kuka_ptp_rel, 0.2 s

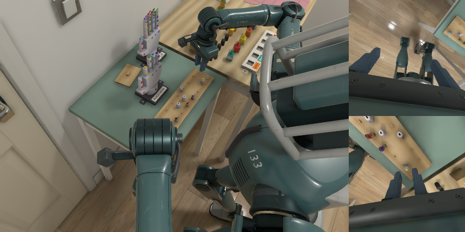R joints 111 96 -105 129 -88 96 -10, 300 -392 126, 1 -1 -100, 70 -72 1, 23. L joints 135 45 -98 118 -51 97 -107, 316 156 310, 0 0 -100, 0 -100 0, 110. Torso joints 313. Base. Camera 259 336 877, 9 -53 -84, -97 -25 5

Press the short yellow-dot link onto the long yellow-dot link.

R: PTP_REL {A1 1.51, A2 4.16, A3 -8.02, A4 1.46, A5 -5.71, A6 -3.45, A7 -0.25}
L: PTP_REL {A1 -0.11, A2 0.04, A3 -0.08, A4 0.05, A5 -0.12, A6 -0.09, A7 -0.04}
